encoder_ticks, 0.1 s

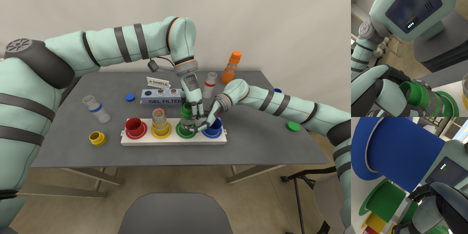R joints 67 61 -62 103 -47 78 -11, 410 -48 92, 10 95 -29, -99 11 0, 50, tips 13 8 104, 18 70 105, 3 70 105. L joints 107 33 -74 84 -75 100 71, 408 -44 148, 0 0 -100, 87 50 0, 42, tips 12 -9 104, 18 -64 105, 3 -64 105. Torso joints 192. Base. Head 0 43. Camera 173 -1 441, 59 0 -81, 0 -100 0
2816,2738,1344,3222,1514,2934,1921,50,13,8,104,18,70,105,3,70,105,3264,2428,1201,3007,1193,3187,2854,42,12,-9,104,18,-64,105,3,-64,105,192,0,0,2048,2048,2538

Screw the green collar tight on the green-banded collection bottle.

2816,2738,1345,3222,1514,2935,1921,41,13,16,104,18,65,105,3,67,105,3262,2428,1200,3006,1193,3186,2854,27,15,-43,96,17,-43,100,4,-53,102,192,0,0,2048,2048,2538
